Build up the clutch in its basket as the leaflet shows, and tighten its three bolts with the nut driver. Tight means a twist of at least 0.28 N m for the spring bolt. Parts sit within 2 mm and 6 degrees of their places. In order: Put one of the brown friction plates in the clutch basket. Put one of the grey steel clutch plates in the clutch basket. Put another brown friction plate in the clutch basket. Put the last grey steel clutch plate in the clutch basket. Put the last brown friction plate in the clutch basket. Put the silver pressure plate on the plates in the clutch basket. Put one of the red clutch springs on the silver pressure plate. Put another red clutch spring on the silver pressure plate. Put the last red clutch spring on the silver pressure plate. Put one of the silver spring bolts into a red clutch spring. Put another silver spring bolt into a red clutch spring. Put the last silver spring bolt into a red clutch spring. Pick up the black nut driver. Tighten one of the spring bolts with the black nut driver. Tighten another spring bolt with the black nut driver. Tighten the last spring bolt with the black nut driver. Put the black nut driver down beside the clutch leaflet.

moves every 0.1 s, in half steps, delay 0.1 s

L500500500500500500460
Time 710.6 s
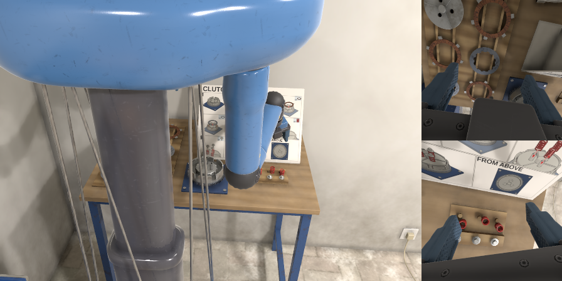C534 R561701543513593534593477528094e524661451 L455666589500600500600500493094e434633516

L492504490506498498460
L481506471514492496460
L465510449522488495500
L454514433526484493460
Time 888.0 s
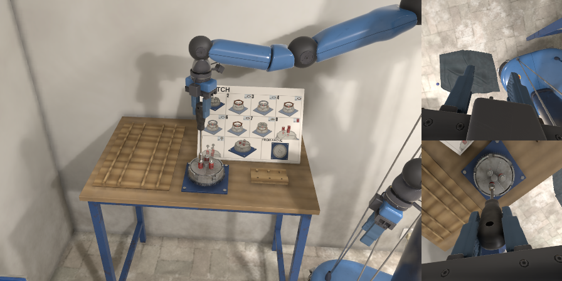C534 R494660526500600500589500455031e574605531 L610698427466594498542517589050e709648431

R494498500500386500500
R494498500500386500500
R496498498500388500500
R498498498500396502500
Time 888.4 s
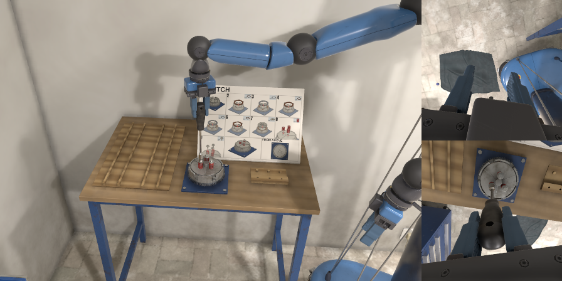C534 R493660526500600500592500539031e573602531 L610698427466594498542517589050e709648431

R498498498500434502500
R500498498500476500500
hold
hold
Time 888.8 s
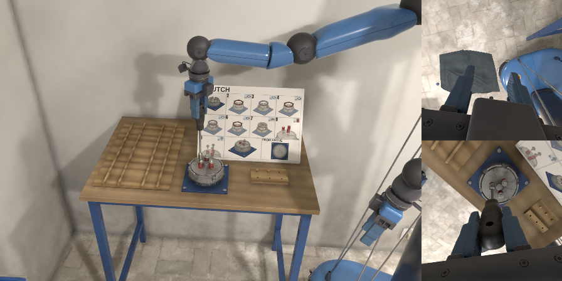C534 R493660526500600500561500579031e573602531 L610698427466594498542517589050e709648431

R500504502
R500510502
R502510502500506500500
R502504500500510500500
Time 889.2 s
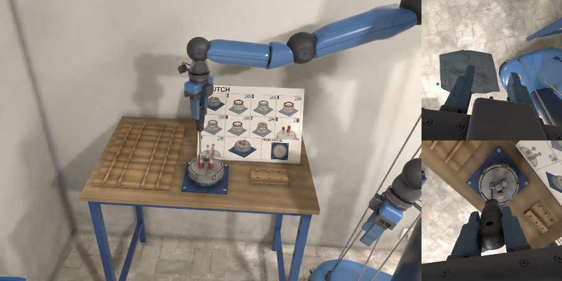C534 R493661526500600500561500579031e573602531 L610698427466594498542517589050e709648431

R500502500500508500500
hold
hold
R502498502500548500500
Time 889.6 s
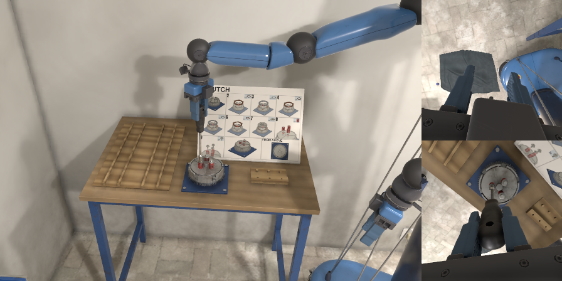C534 R493662526500600500565500576031e573602531 L610698427466594498542517589050e709648431

R504498502500598500500
R506498502500614500500
R506498502500616500500
R506498500500616500500
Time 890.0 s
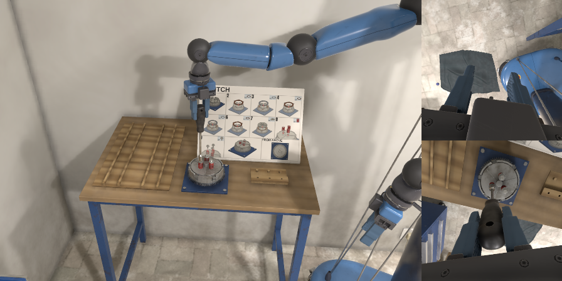C534 R493662526500600500596500527031e573604531 L610698427466594498542517589050e709648431

R506498498500616500500
R506498496500616500500
R506498496500616500500
R504498496500616500500
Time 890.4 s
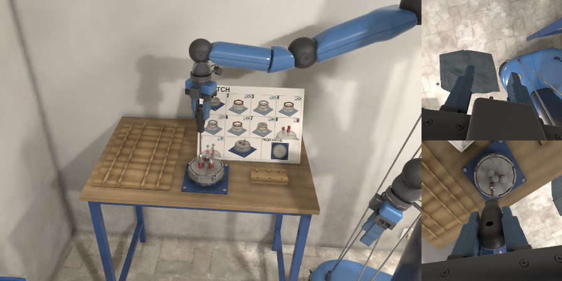C534 R494662526500600500582500443031e574606531 L610698427466594498542517589050e709648431

R504498496500614498500
R502498496500616498500
R502498494500616500500
R502498494500616500500
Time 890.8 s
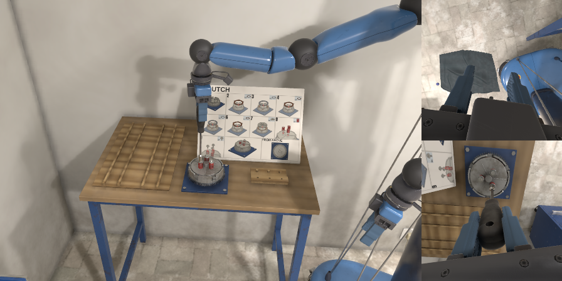C534 R495662525500600500508500400031e574606531 L610698427466594498542517589050e709648431

R500498496498616500500
R498498498498616500500
R498498496498616500500
R498498496500616500500
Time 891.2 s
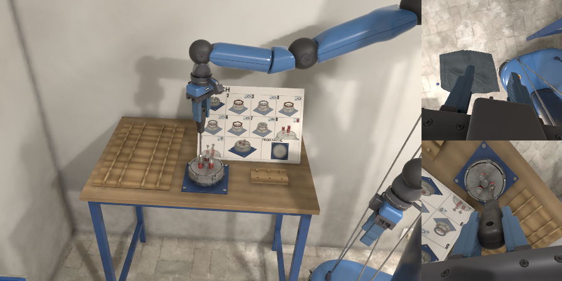C534 R494662524500600500428500431031e574606530 L610698427466594498542517589050e709648431

R496498498500614498500
R496498500498616500500
R498498500498616500500
R498498502500616500500
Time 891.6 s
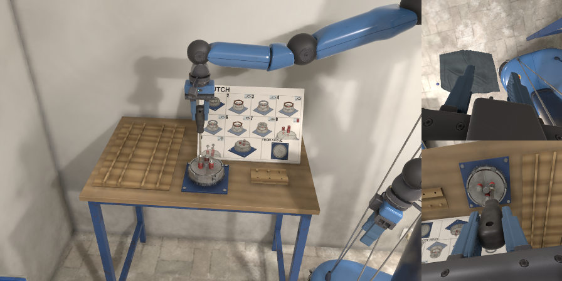C534 R493662524500600500401500512031e573603530 L610698427466594498542517589050e709648431

R498498502500616500500
R498498504500616500500
R498498504500606500500
R500494502500558500500
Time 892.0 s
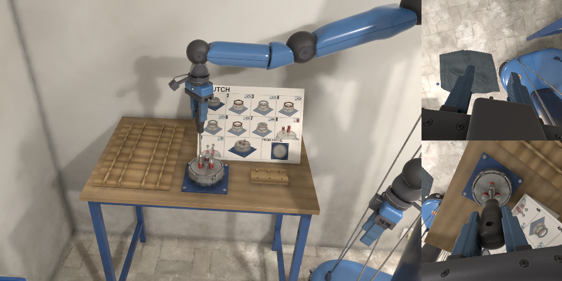C534 R493662524500600500446500584031e572601530 L610698427466594498542517589050e709648431

R500490500500508500500
R502488498500484500500
R502490498500472500500
R502494498500440500500
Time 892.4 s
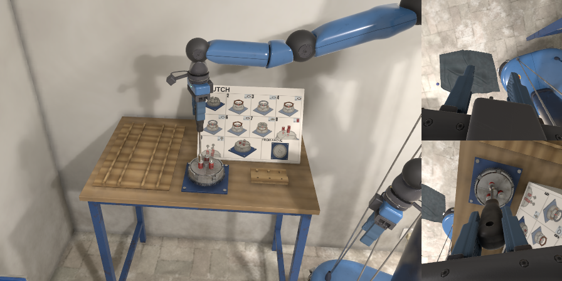C534 R492661525500600500464500593031e572600530 L610698427466594498542517589050e709648431

R502496496500406500500
R504500496500390500500
R506500498500386500500
R506498498500386500500
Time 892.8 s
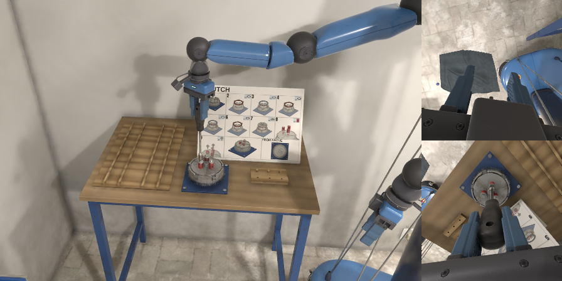C534 R493660524500600500416500554031e573602530 L610698427466594498542517589050e709648431

R506498498500388500500
R506498500500388498500
R504498502500386498500
R504498504500386500500
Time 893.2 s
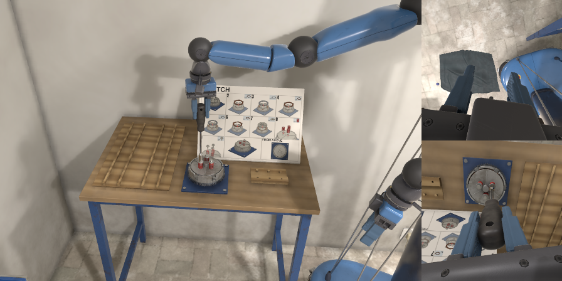C534 R494660524500600500404500471031e574604530 L610698427466594498542517589050e709648431

R504498504500388500500
R504498504500388500500
R504498504500386500500
R502500504500386500500
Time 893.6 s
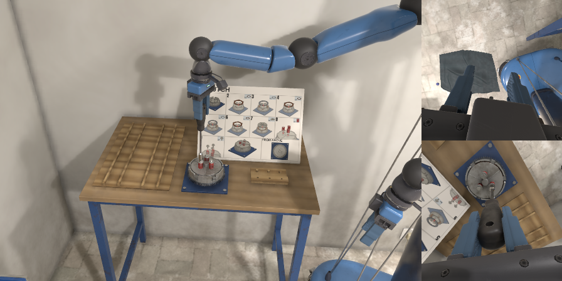C534 R495660524500600500460500408031e574606530 L610698427466594498542517589050e709648431

R500498504500386500500
R500498506500386500500
R498498504500386500500
R498498504500388500500
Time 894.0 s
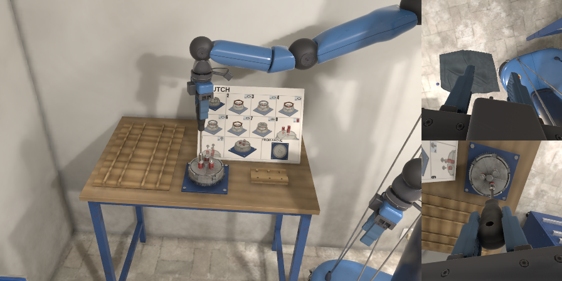C534 R495660525500600500544500410031e575607531 L610698427466594498542517589050e709648431

R498498504500388500500
R496500502502386500500
R496498500502386500500
R496498498500386500500
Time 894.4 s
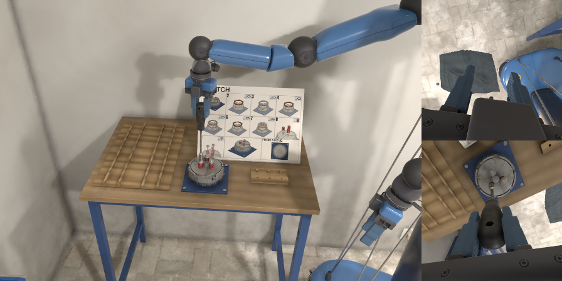C534 R494660526500600500597500475031e574605531 L610698427466594498542517589050e709648431

R496498498500386500500
R496498498500388500500
R496498498500394500500
R498498498500434500500
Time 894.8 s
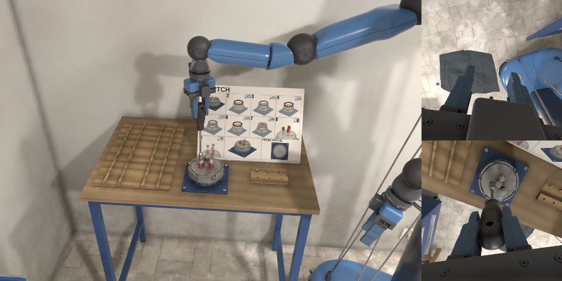C534 R493660526500600500582500558031e573603531 L610698427466594498542517589050e709648431

R500498500500478500500
hold
hold
R500504500
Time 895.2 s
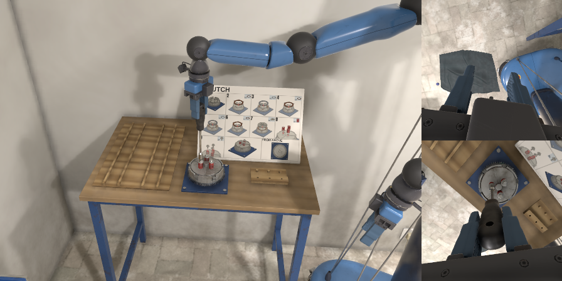C534 R493660526500600500561500579031e573602531 L610698427466594498542517589050e709648431

R500510500
R500508500498504500500
R500504500498510500500
R500502500500508500500
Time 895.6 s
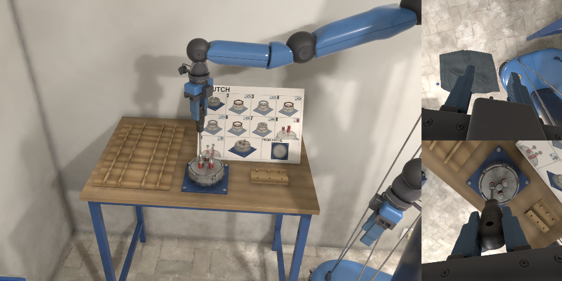C534 R493662526500600499563500577031e572601531 L610698427466594498542517589050e709648431

hold
hold
R502498500500546500500
R504498502500594500500
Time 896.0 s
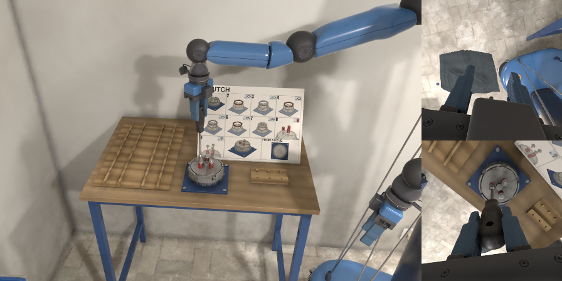C534 R493662526500600500569500573031e572601531 L610698427466594498542517589050e709648431

R506498502500610500500
R506498502500610500500
R506498500500610500500
R506498498500610500500
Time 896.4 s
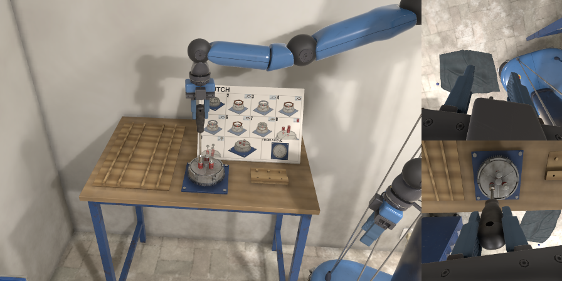C534 R493662526500600500600500499031e573604531 L610698427466594498542517589050e709648431

R506498498500610500500
R504498496500610500500
R504498496500610500500
R504498496500608500500
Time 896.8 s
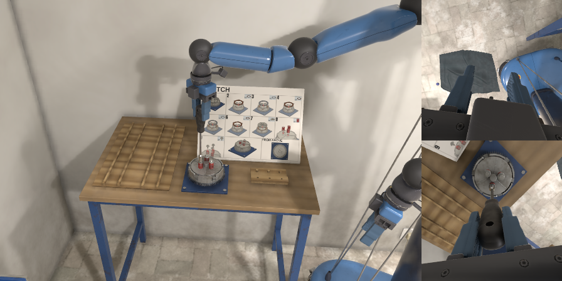C534 R494662526500600500566500425031e574606531 L610698427466594498542517589050e709648431

R502498496500610500500
R502498494500610500500
R500498494500610500500
R500498496498610500500
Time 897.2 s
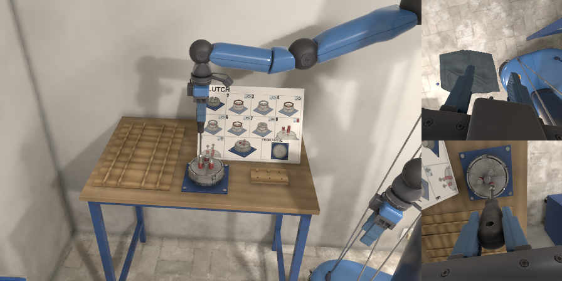C534 R495662525500600501488501401031e574606530 L610698427466594498542517589050e709648431

R498498496498610500500
R498498496498612500500
R498498496500612500500
R496498496500612500500
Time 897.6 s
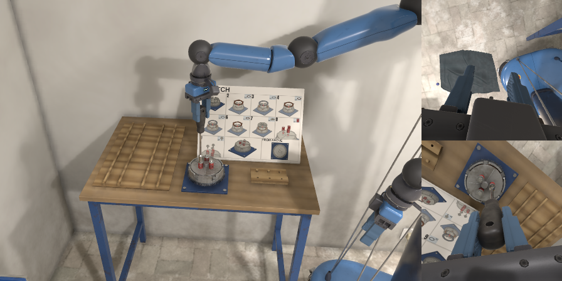C534 R494662524500600500418500442031e574605530 L610698427466594498542517589050e709648431

R496498498498610500500
R496498500498612500500
R496498500498614500500
R496498500500604500500
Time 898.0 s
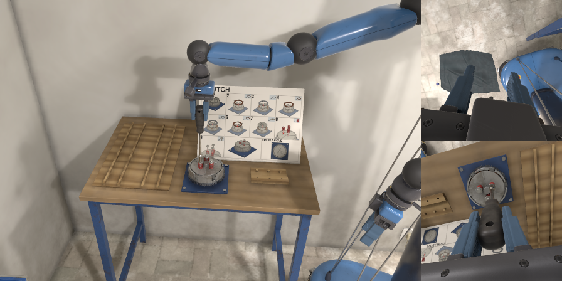C534 R493662524500600500402500522031e573602530 L610698427466594498542517589050e709648431

R498498500500566500500
hold
hold
hold
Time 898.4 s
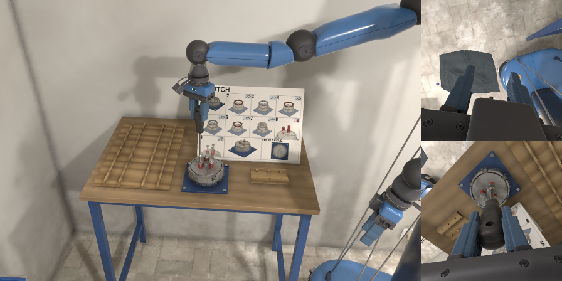C534 R493662524501600500417500556031e572600530 L610698427466594498542517589050e709648431

R502496500498498500500
R502492498498490500500
R502488498500482500500
R502486498500472500500
R504486498500440500500
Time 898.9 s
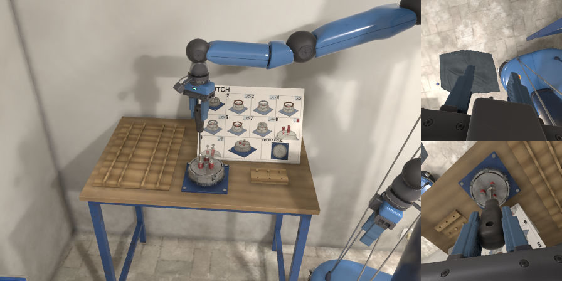C534 R493661524501600500413500550031e572601530 L610698427466594498542517589050e709648431

R508484498500406500500
R514490500500392500500
R520496501500390500500
R526500501500388500500
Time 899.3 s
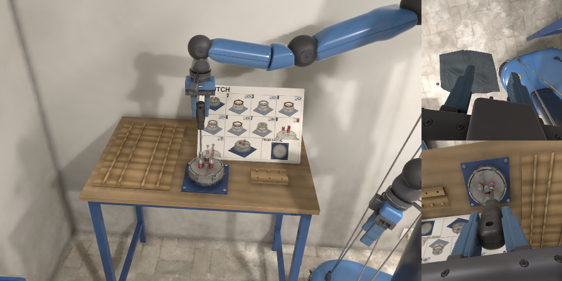C534 R494658523500600500401500490031e574605530 L610698427466594498542516589050e709648431

R530500501500388498500
R530498503500390498500
R528498503500390500500
R526500503500388500500
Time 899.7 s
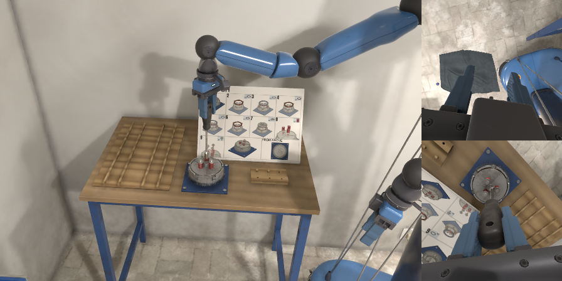C534 R500658524500600500442500419031e579615530 L610698427466594498542517589050e709648431

R520500505500388500500
R510502504500388500500
R504506504500388498500
R500504504502390498500
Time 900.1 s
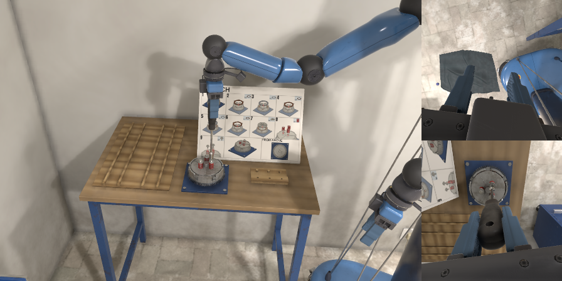C534 R504659525499600500523500403031e582620531 L610698427466594498542517589050e709648431

R498500504500390500500
R496498502500388502500
R496498502500388502500
R496498502500390500500
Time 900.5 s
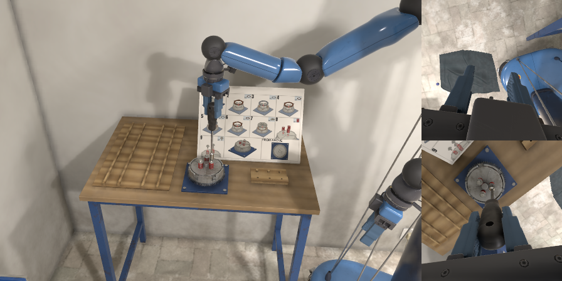C534 R504659525500600500588500453031e582620531 L610698427466594498542517589050e709648431

R496498502500388500500
R496498500500388500500
R496500498500396500500
R498500498500436500500
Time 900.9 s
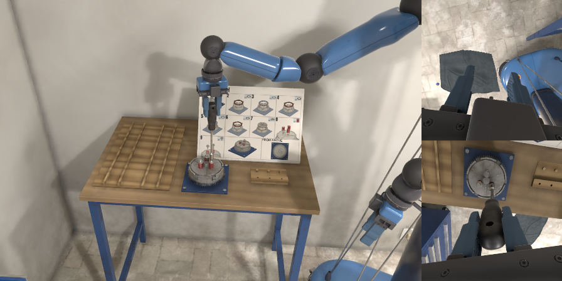C534 R503659526500600500594500535031e581618531 L610698427466594498542517589050e709648431

R500498498500478500500
hold
R502498500
R502500500
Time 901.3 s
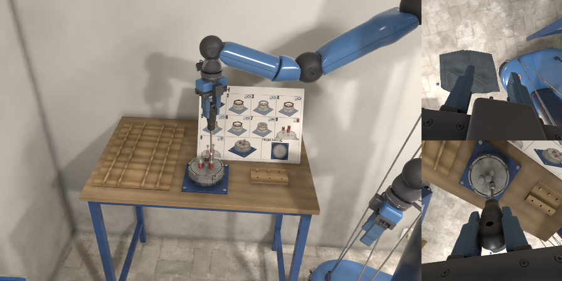C534 R503659525500600500580500560031e580618531 L610698427466594498542517589050e709648431

R502506500
R502510500
R502508500500508500500
R500504500500516500500
R502502500500518500500
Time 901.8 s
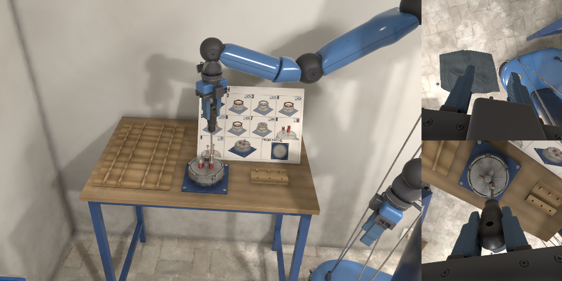C534 R503661525500600500581500558031e581619531 L610698427466594498542517589050e709648431

R502500500500516500500
R500498500500510500500
R500498500
hold
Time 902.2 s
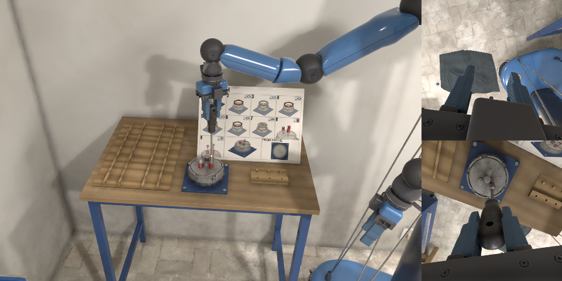C534 R503662525500600500587500549031e581619531 L610698427466594498542517589050e709648431

hold
R504498500500546500500
R506498500500592500500
R506498500500606500500
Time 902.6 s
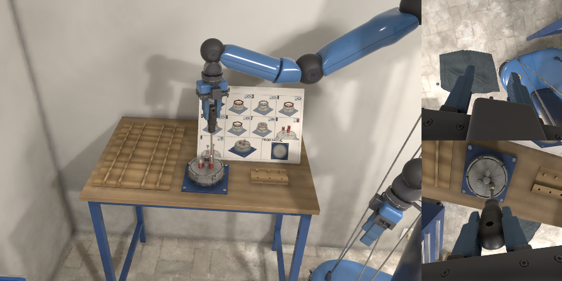C534 R503662525500600500597500526031e581619531 L610698427466594498542517589050e709648431

R506498500500606500500
R504498498500608498500
R504498498500608498500
R506498496500608500500
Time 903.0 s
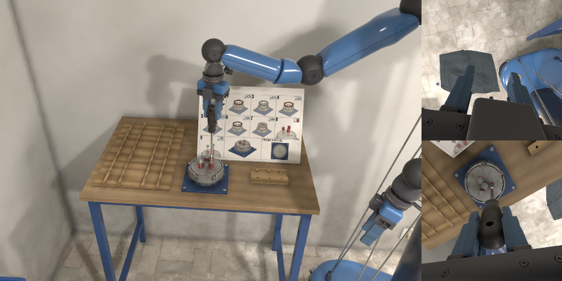C534 R504662525500600500585500448031e582620531 L610698427466594498542517589050e709648431

R506498496500608500500
R504498496500608500500
R502498496500608498500
R500498496500608498500
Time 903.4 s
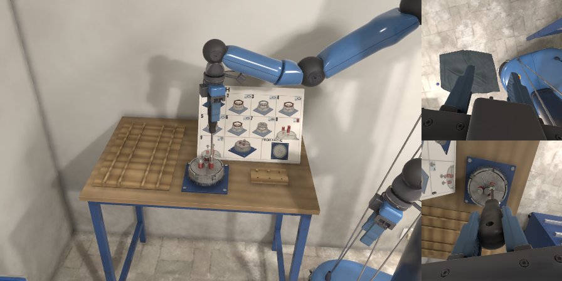C534 R505662524499600500519500402031e583621531 L610698427466594498542517589050e709648431

R500498496500608498500
R500498496500608500500
R500498496500608500500
R500498496500608500500
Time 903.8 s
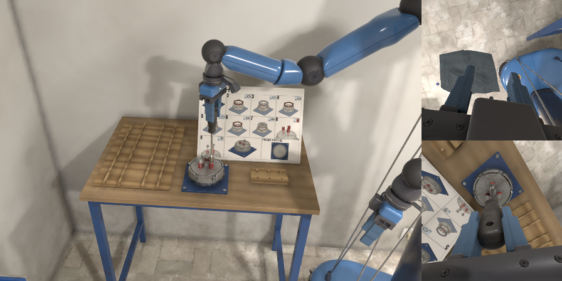C534 R504662523500600500441500419031e582620530 L610698427466594498542517589050e709648431

R498498498500608500500
R498498498500608500500
R496498500500608500500
R496498500500608500500
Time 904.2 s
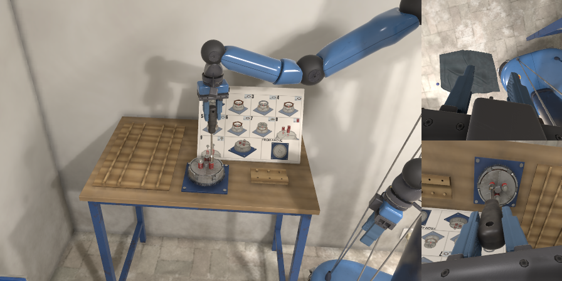C534 R504662523500600501401500488031e582620530 L610698427466594498542517589050e709648431

R496498502500608500500
R498498502500608500500
R498498502500608500500
R498498504500608500500
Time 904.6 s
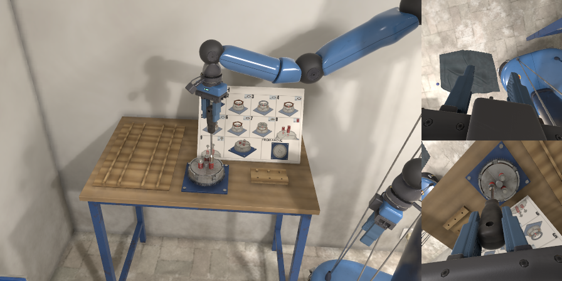C534 R503662523500600500424500565031e581618530 L610698427466594498542517589050e709648431

R500498504500598500500
R500494502500554500500
R502490500500506500500
R502488498500484500500
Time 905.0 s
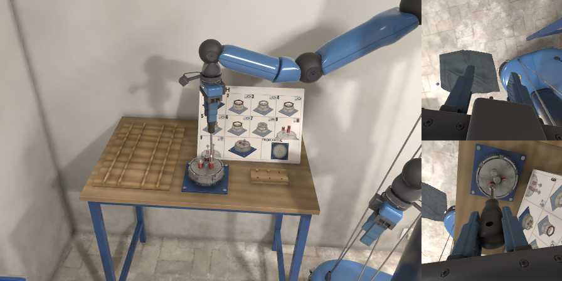C534 R502661524500600500468500595031e580618530 L610698427466594498542517589050e709648431

R502490498500472500500
R502492498500440500500
R502496496500406500500
R504498496500390500500
